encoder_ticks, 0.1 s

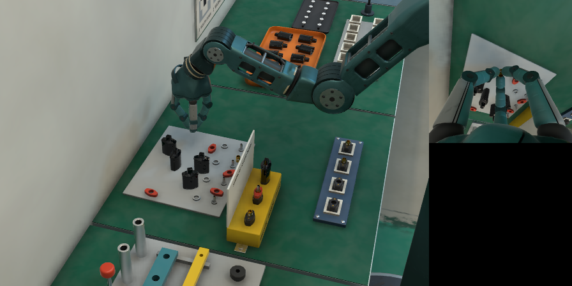R joints -51 30 84 -7 -74 -170, 422 398 55, 0 0 -100, -76 -64 0, 7, tips 0 -11 153, 10 6 152, -10 6 153. Torso joints 659. Base. Camera -737 895 979, 71 -34 -62, -43 -90 0
1471,2386,2999,1968,1209,116,7,0,-11,153,10,6,152,-10,6,153,659,0,0,2048

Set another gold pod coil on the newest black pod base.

1464,2299,3176,1966,1115,110,0,0,-9,152,7,4,151,-7,4,151,659,0,0,2048
